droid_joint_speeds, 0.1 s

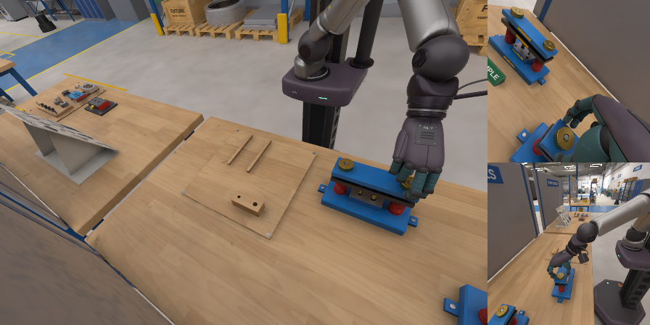R joints -77 39 -45 85 14 33 23, 503 410 135, 0 0 -100, 97 25 0, 45, tips 14 17 125, 24 77 125, 7 77 126, -10 40 66, -22 39 60. Torso joints 650. Base. Camera 905 339 575, -48 -48 -73, -56 81 -17

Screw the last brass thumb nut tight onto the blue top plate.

[0.00, 0.00, 0.00, 0.00, 0.00, 0.00, 0.00, 0.53, 0.000, 0.000, 0.000, 0.000, 0.000, 0.000, 0.000, 0.000, 0.000, 0.000, 0.000, 0.000, 0.000, 0.000, 0.000, 0.000, 0.000, 0.000, 0.00]
